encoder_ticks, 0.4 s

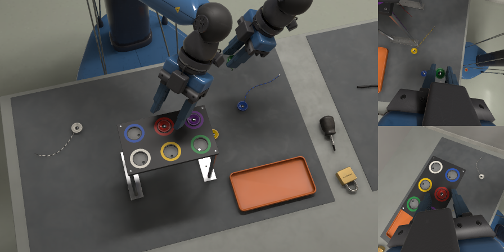R joints -28 32 69 -38 -95 79, 636 -73 220, 34 -51 -79, -83 -56 0, 52. L joints 3 14 90 31 -106 -91, 512 128 161, -5 -50 -87, -99 10 -1, 27. Torso joints 845. Camera 1042 -199 1128, -37 16 -91, 33 94 3
1727,2414,2837,1616,962,2943,52,2082,2210,3069,2400,841,1015,27,845

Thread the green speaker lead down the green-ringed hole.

1698,2362,2912,1576,1007,2865,64,2073,2260,3159,2404,818,1269,0,845
